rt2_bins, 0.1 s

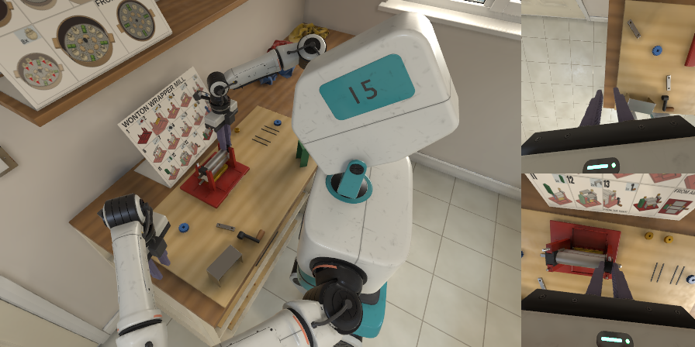R 509 -271 995, 0 0 -100, -21 -98 0, 18. L 459 244 1050, 0 1 -100, 0 -100 -1, 26. Base. Camera 126 437 1773, 21 -61 -77, -95 -33 0

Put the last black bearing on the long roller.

0 128 128 128 128 128 128 189 128 128 128 128 128 128 202 128 128 128
